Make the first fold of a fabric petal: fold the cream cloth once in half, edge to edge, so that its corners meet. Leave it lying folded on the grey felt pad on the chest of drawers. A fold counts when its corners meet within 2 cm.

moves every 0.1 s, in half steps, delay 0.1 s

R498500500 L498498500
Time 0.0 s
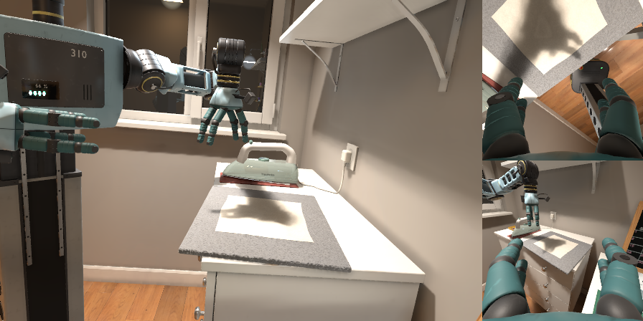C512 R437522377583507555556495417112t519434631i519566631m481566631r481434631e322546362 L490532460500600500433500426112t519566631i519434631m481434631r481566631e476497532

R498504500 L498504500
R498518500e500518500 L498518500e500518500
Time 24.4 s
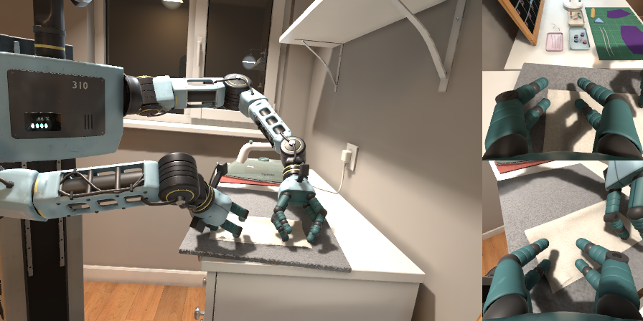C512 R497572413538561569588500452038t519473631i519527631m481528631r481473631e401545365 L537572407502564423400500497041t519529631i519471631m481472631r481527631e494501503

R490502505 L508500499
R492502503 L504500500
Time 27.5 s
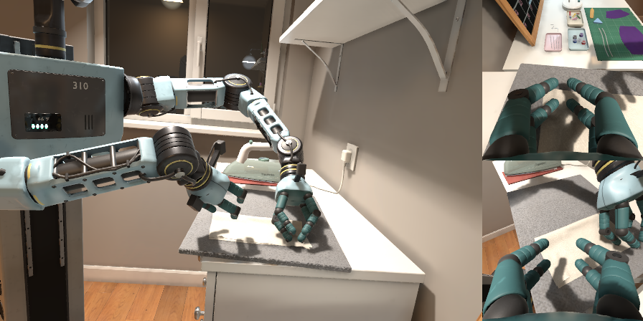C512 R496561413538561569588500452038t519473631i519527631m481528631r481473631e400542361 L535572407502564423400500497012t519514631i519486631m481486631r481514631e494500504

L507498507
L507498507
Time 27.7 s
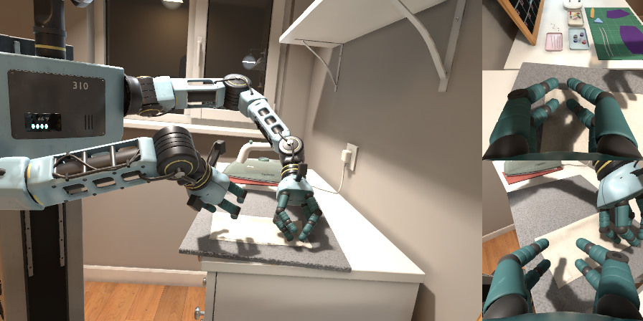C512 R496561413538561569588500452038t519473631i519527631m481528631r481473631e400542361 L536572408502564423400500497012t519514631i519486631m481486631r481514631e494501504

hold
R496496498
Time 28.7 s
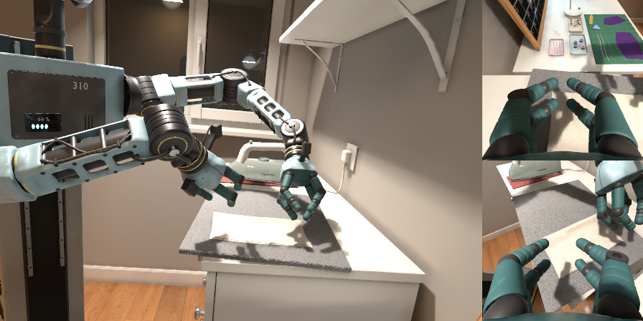C512 R493551408538562568588499452038t519473631i519527631m481528631r481473631e400539357 L537558412502564423400500497012t519514631i519486631m481486631r481514631e490495509

R486458481 L495424535e480490532
R489466485 L496440528502502500500
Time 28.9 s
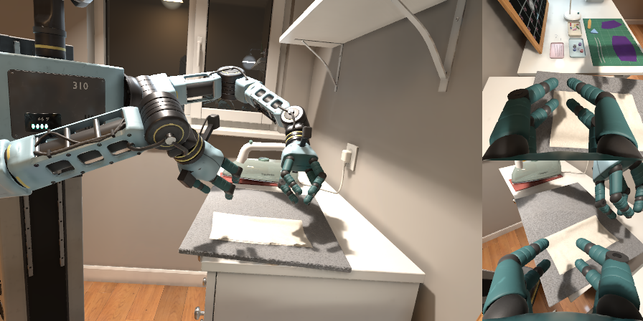C512 R492547406538562568588499452038t519473631i519527631m481528631r481473631e399537355 L537550415503564423400500497012t519514631i519486631m481486631r481514631e488493513

R491480491 L497464518
L497482508
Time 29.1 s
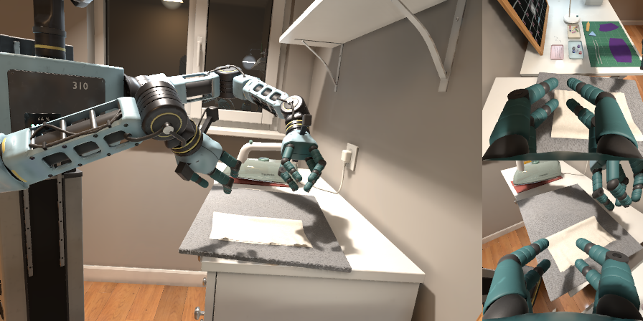C512 R491544405538563568587500452038t519473631i519527631m481528631r481473631e399536354 L537545418502564423400500497012t519514631i519486631m481486631r481514631e486493516

hold
R498498500
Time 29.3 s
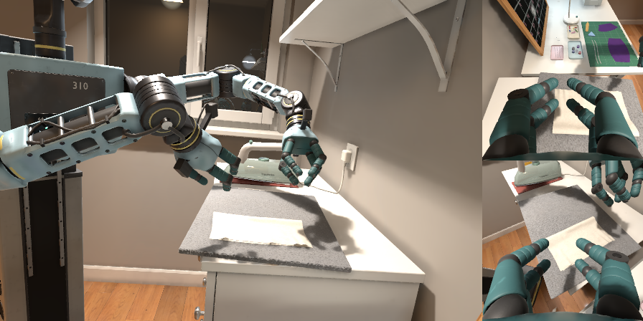C512 R491543404538563568588500452038t519473631i519527631m481528631r481473631e399535354 L537543419502565424400500498012t519514631i519486631m481486631r481514631e486493517

hold
R496496500t500494500i500506500m500505500r500494500 L496496500t500506500i500494500m500494500r500506500
R494492496 L496490504t500518500i500482500m500482500r500518500
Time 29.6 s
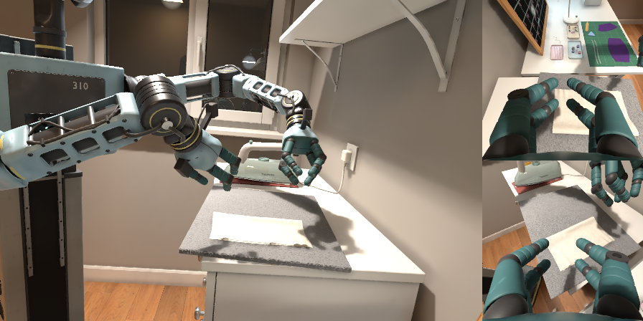C512 R491543404538563568588500452038t519473631i519527631m481528631r481473631e399535354 L537543419502565424400500498012t519514631i519486631m481486631r481514631e486493517

R493486493m500505500 L497484508t500518500i500482500m500482500r500518500
R491480489 L497478512
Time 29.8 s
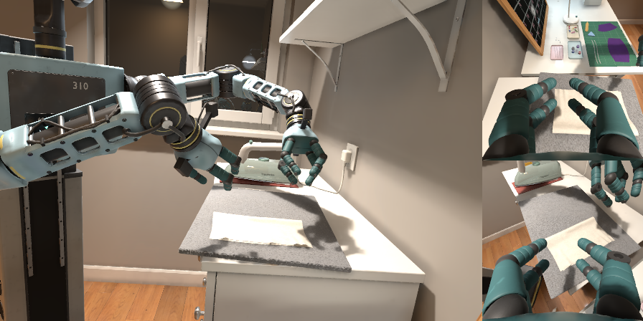C512 R491542404538563568588500452046t519469631i519531631m481530631r481469631e399535354 L537542419502565424400500498024t519520631i519480631m481481631r481520631e486493517

R489476487 L495476514
R489472485 L495472516
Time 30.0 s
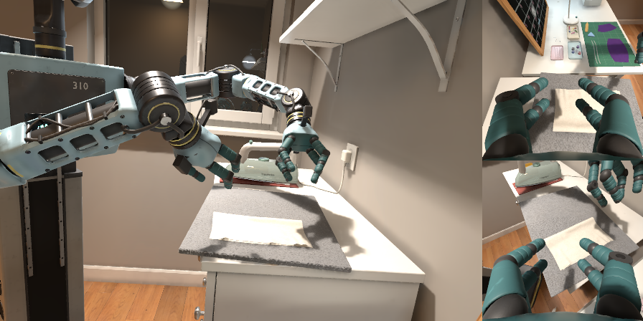C512 R490541403538562568588500452049t519467631i519533631m481532631r481467631e399534353 L537541420502565424400500498046t519532631i519470631m481470631r481530631e485493518

R489472485 L495470518
R489472485 L495472518
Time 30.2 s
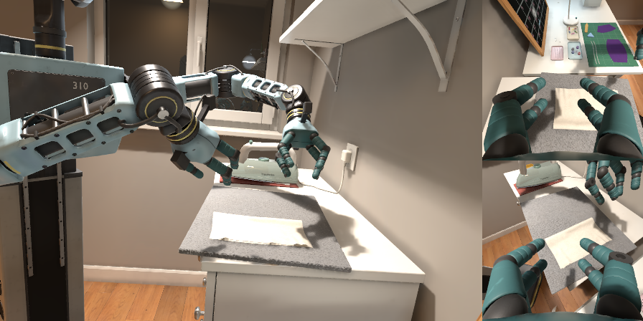C512 R490538402538563568588500452050t519467631i519533631m481533631r481467631e399534352 L537538421502565424400501498049t519533631i519468631m481468631r481532631e484493519

R489474487 L495474516
R491478489 L495476512
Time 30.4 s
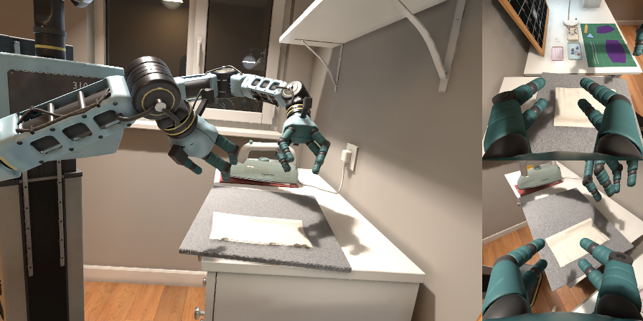C512 R489536401538563568588500452050t519467631i519533631m481533631r481467631e399533352 L537536423502565424400500498050t519533631i519467631m481467631r481533631e483494521

R491482491 L495482510
R494488495 L496488506
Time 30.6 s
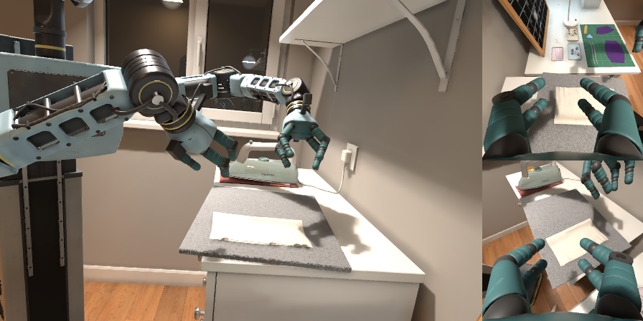C512 R488534399538563568588500452050t519467631i519533631m481533631r481467631e398532351 L537534424502565424400500498050t519533631i519467631m481467631r481533631e483494522

hold
L496496502
